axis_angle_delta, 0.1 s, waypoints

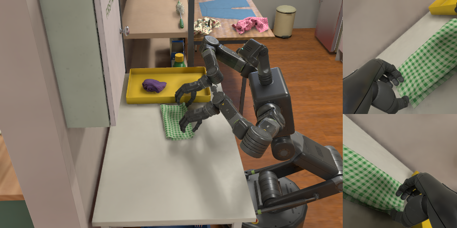R 501 -2 922, 34 6 -94, 92 17 34, 31, tips 15 24 125, 21 70 125, 4 70 125, -12 70 121, -28 72 109. L 463 215 922, 23 -1 -97, -97 -1 -23, 31, tips 15 -24 124, 21 -70 125, 4 -70 125, -13 -71 121, -28 -72 109. Base. Camera 432 1618 1976, 7 -82 -57, -100 -7 -2

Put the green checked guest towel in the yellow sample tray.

right position: 0.6 0.3 2.2; rotation: 0.27 0.94 -0.21 0.2; gripper: 6.1; thumb: 0.0 -1.5 0.0; index: 0.0 1.5 0.0; middle: 0.0 1.5 0.0; ring: 0.0 1.5 0.0; little: 0.1 1.3 0.1
left position: 0.7 0.0 2.2; rotation: 0.49 -0.87 -0.07 0.1; gripper: 6.1; thumb: 0.0 1.5 0.0; index: 0.0 -1.5 0.0; middle: 0.0 -1.5 0.0; ring: 0.0 -1.4 0.0; little: 0.1 -1.3 0.0
base: 0.0 0.0 0.0
